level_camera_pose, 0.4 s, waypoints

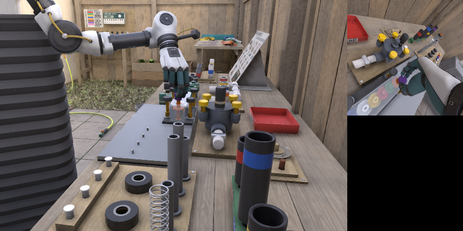R 17 215 835, 0 100 0, 31 0 -95, 20, tips 15 28 124, 24 63 125, 6 63 125, -10 43 56, -22 42 51. Base. Camera 326, 0 33 94, 100 0 0
R504554459500600500531500405020t500500500i500500500m500500500r500500500l500500500 B500500500

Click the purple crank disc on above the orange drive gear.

R504555459500600500531500405006t501515496i499492498m500492497l501499501
